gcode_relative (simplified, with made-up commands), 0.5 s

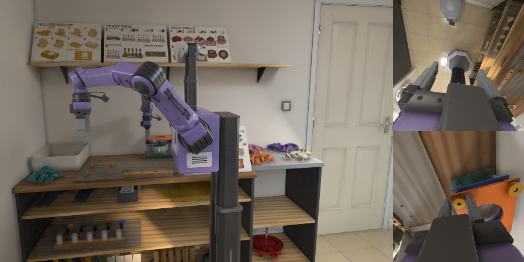R 234 -769 1009, 0 0 -100, -10 -99 0, 37. L 498 97 1208, 0 0 -100, 0 -100 0, 94. Base. Camera 273 1319 1417, -18 -97 -17, -98 18 0

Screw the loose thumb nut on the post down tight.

T1 G91 G1 X0.1 Y0.0 Z-0.4 A0.0 B-0.4 C-44.9 S16.3
